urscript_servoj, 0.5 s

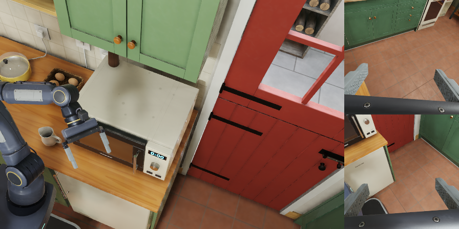R joints -2 -11 -17 83 26 89 105, 370 -281 1353, 41 65 -64, 85 -53 1, 110. L joints -4 -28 -10 99 17 69 133, 342 263 1354, 65 -51 -57, -57 -82 9, 110. Torso joints 573. Camera 649 -112 2327, -10 55 -83, 93 35 12
servoj([-0.0372, -0.2007, -0.3032, 1.4528, 0.4541, 1.5488, 1.8362]) # right
rq_move(0) # right
servoj([-0.0706, -0.4869, -0.1707, 1.7351, 0.3034, 1.1991, 2.3251]) # left
rq_move(0) # left
set_torso([0.573])

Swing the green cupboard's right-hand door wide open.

servoj([-0.0354, -0.2022, -0.3050, 1.4634, 0.4547, 1.5418, 1.8296]) # right
servoj([-0.0728, -0.4900, -0.1751, 1.7456, 0.3034, 1.1929, 2.3205]) # left
set_torso([0.578])
